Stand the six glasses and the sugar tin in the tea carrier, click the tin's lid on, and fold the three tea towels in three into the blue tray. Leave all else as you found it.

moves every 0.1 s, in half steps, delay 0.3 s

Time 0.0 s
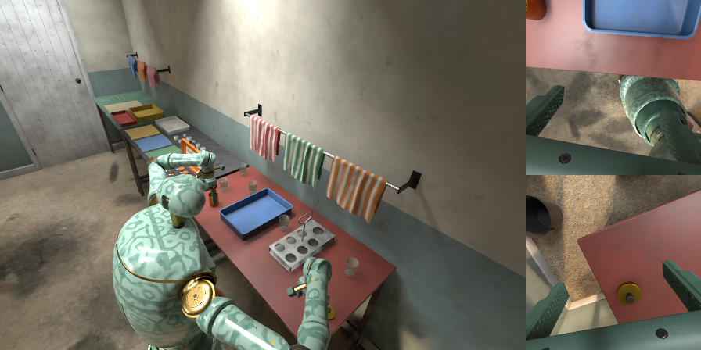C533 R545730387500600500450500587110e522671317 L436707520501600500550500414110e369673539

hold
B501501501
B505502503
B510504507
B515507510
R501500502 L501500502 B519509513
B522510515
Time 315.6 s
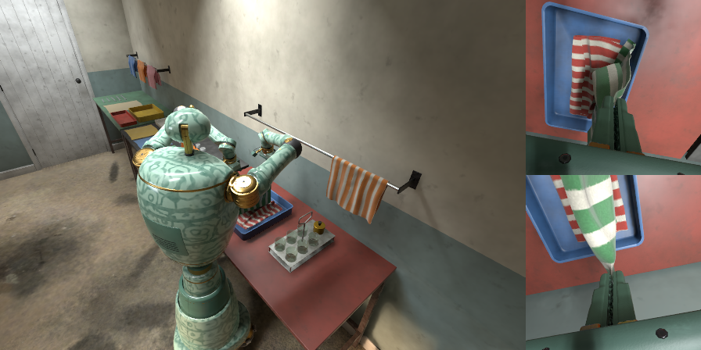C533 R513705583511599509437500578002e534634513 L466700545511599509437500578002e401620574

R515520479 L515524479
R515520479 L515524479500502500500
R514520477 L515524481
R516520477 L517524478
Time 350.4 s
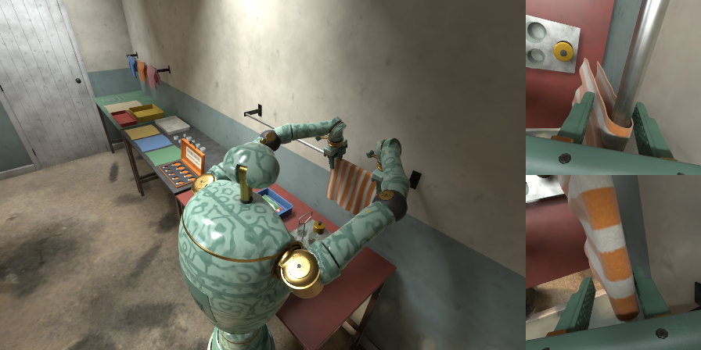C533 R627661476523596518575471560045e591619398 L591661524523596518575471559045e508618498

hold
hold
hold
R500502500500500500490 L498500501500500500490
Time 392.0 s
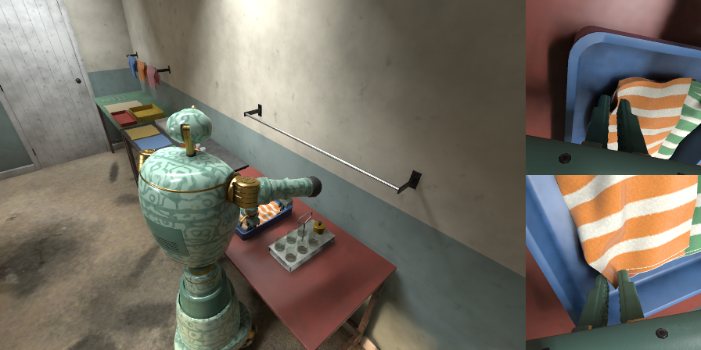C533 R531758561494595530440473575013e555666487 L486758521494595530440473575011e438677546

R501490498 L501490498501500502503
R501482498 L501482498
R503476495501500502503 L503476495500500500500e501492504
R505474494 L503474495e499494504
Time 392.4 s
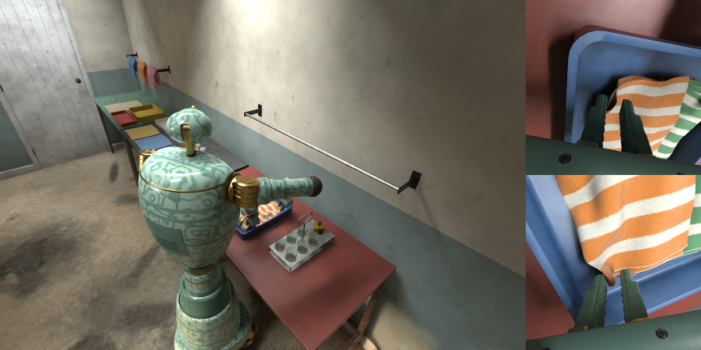C533 R532757561494595530440473575018e555665486 L486757520494595530440473575019e438676547

R503474495500500500506 L503474495500500500507e499492504
R501466498497500497500 L500466500498500499500
R498460501494498495506 L495460504494500495506
R496452507491498492500 L490452509491500492500
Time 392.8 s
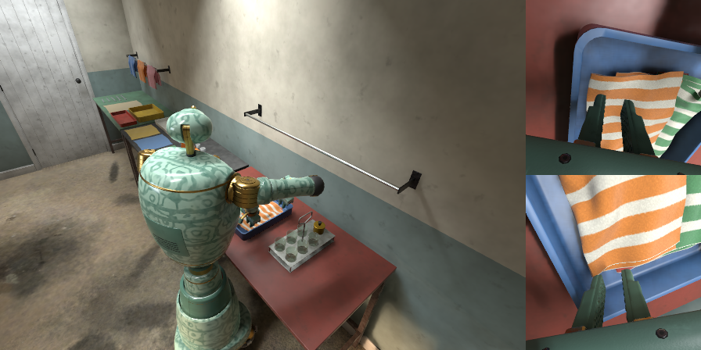C533 R532752560493595530440472575027e556663484 L487753520493595530440472575027e439675547

R490446509489500491506 L489446512489500491506
R491444511487500491500 L489442514489500491500
R493444510487500491506 L489442514490500493506
R492444509487500491500 L489444514490500493500
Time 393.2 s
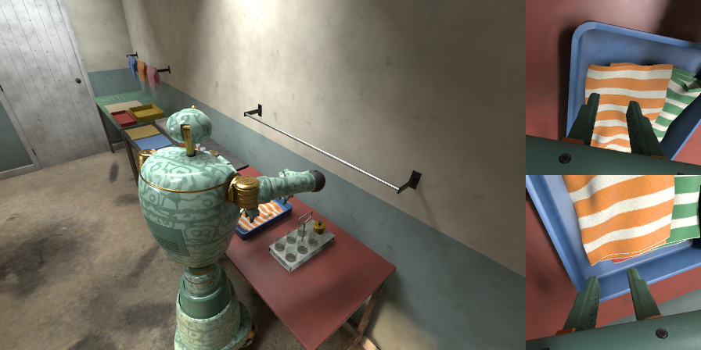C533 R532743561497597526438478576039e557657485 L486743521498597525439479576039e436670552

R492442509489500491505 L487442512487500491506
R493442510488500489500 L487442512487498491500
R491444511488500489500 L489444514489498491500
R492456509490500493500 L491456511492500494500
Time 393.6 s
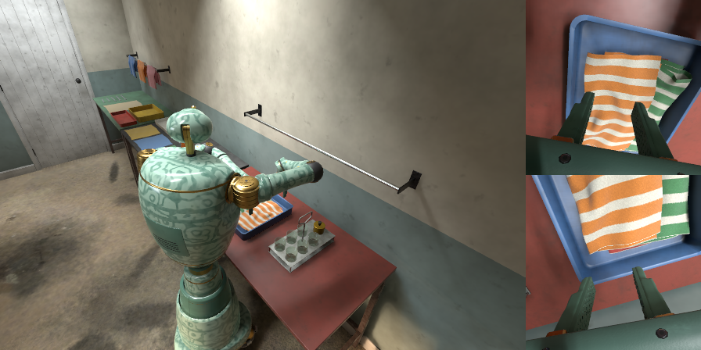C533 R530731563503599517438489577050e555649491 L484731524504598517438489578051e430664562

R495468504493500496500 L494468508494500495500
R498484501 L497484503
R500494500 L499494498498500501500
L499500498
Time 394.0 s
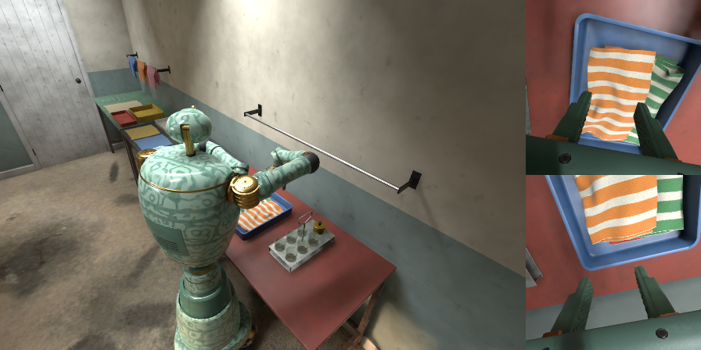C533 R529721565510599509437499578050e551641496 L481721527510599510437499578050e422660569

hold
hold
hold
R499492498500504500520 L495492504500502500519
R498484499502506499540 L490484509502506499539
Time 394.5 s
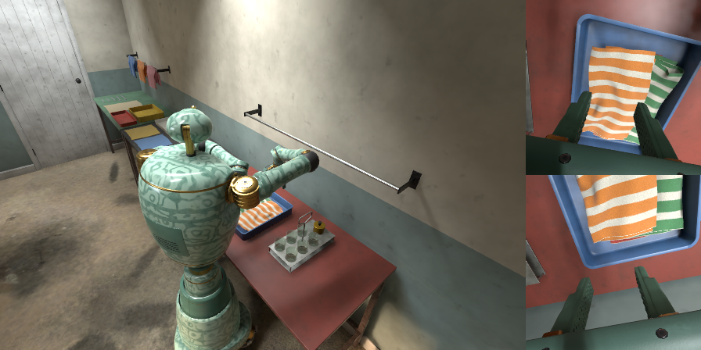C533 R529719565510599508437500578050e550640497 L481719527510599509437500578050e421660570

R496470499502512501500 L480470518502512501500
R493458498503516503540 L472458525503518503515
R493446496505522503540 L464448534506522505500
R492440494505526503540 L459442539506524505500e455454526
R490438493506526505540 L458436542506526505500
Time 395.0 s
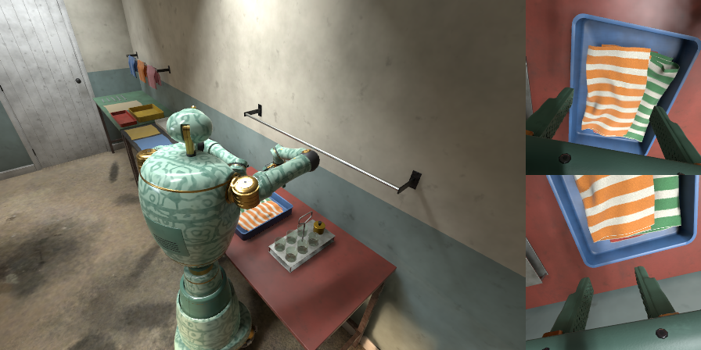C533 R528716565510599509441499581050e550638496 L479716529511599509441499581089e419657571

R488436493506526505515 L459436543506526505500
R488436493505526503500 L461436545506526507500
R487436491505526503500 L461436545506526507500
R485436490506528505500 L464436546506526505500
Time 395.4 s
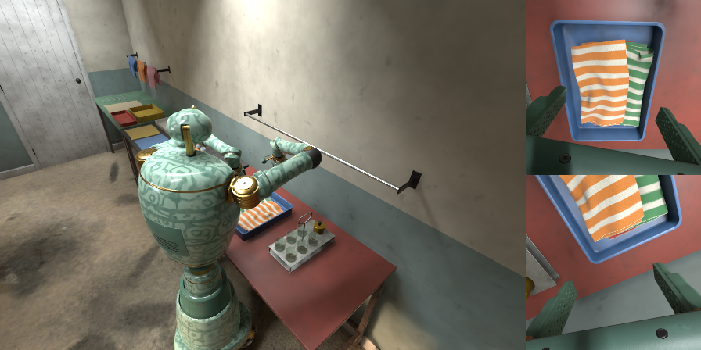C533 R527704563509599511456494590101e551633493 L471704537510599511456494590105e410647577

R485436490506528505500 L464436546506526505500
R482436489506526505500 L466436548506526505500
R480436489506526505500 L466436548506526505500
R478436490505526503500 L468436549506526507500
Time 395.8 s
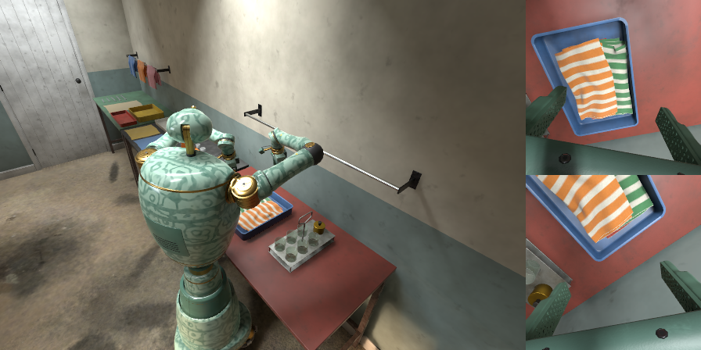C533 R524690562509599514475489596105e551626490 L463691546509599514475489596105e398635580

R478436488505526503500 L470434548506528507500
R475436486506528505500 L473434550506528505500
R475434486506528505500 L473434550506526505500
R473434487506528505500 L473434550507526504500
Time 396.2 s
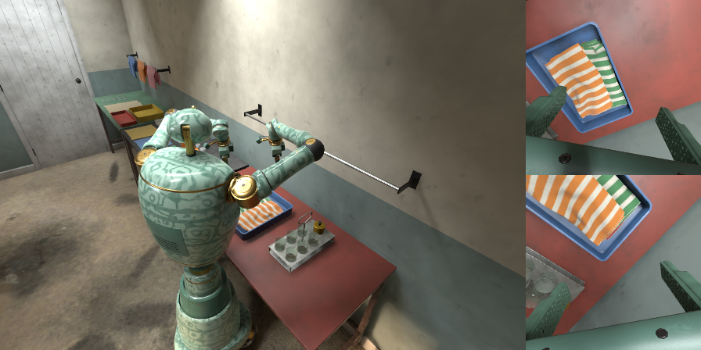C533 R520677560509598516495484599105e551620487 L456677557509598516495484599105e385625580

R469434488506526505500 L475434551507528504500
R467434489506526505500 L478434552506528507500
R469434488505528503500 L480436552506526507500
R471442488505526503500 L482442545506524505500
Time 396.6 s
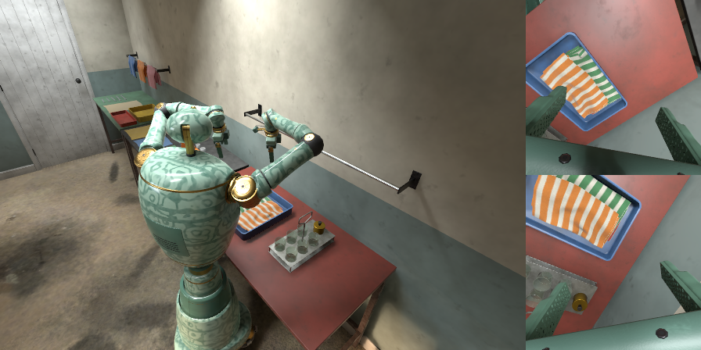C533 R514663557509598519516480597105e548614485 L450663567510598519515480597105e375616577

R474450489505520503500 L484450538505520503500
R481464493503514503500 L489464526505514503500
R488478495502508501500 L494478516505508503500
R495490497 L498490507502504501500
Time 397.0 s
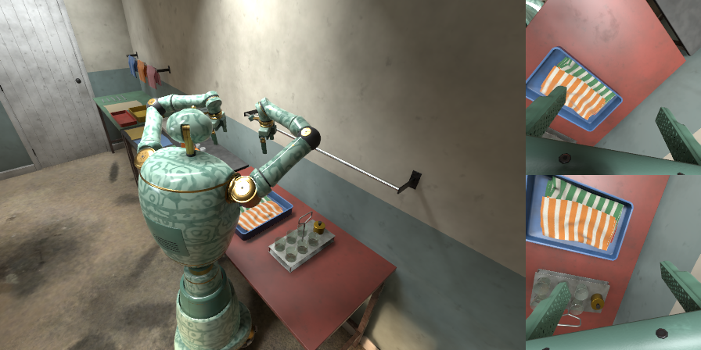C533 R508650554510597521535477591105e544607484 L446650578510597520535477591105e369610573

R499496498500502500500
hold
R500500500 L500500500
hold
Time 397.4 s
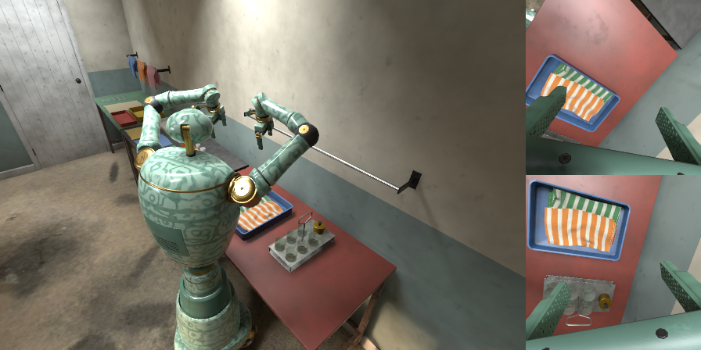C533 R505644553511597522541476588105e543604484 L444644582510597522542476588105e368607571

hold
hold
hold
hold
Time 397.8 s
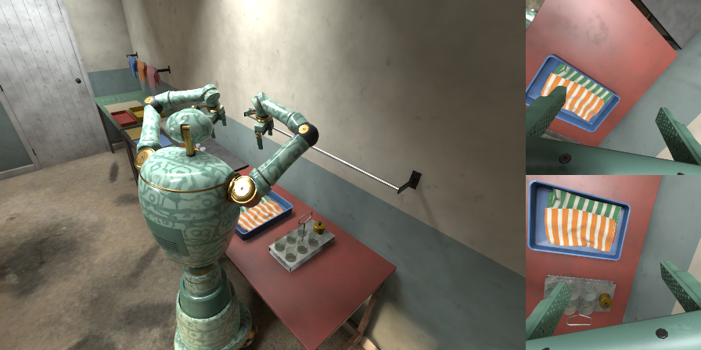C533 R505644553511597522542476587105e542604484 L444644582510597522542476588105e368607571

hold
hold
hold
hold
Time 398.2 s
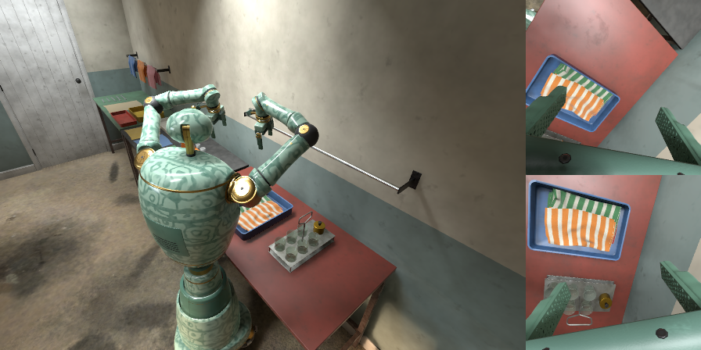C533 R505644553511597522542476587105e542604484 L444644582510597522542476588105e368607571

done
